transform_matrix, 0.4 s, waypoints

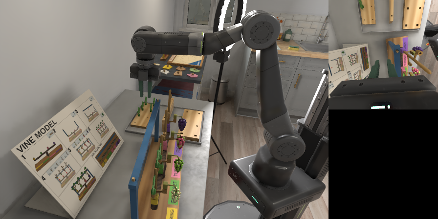R 503 -330 289, 0 1 -100, -86 52 0, 22. Base. Camera 742 434 692, -34 -79 -51, -93 37 4
matrix: -0.519 -0.855 0.002 0.503 -0.855 0.519 0.005 -0.330 -0.005 0.001 -1.000 0.289; gripper: 0.022
base: 0.000 0.000 0.000

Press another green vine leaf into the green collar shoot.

matrix: -0.537 -0.844 0.006 0.453 -0.844 0.537 0.002 -0.464 -0.005 -0.004 -1.000 0.228
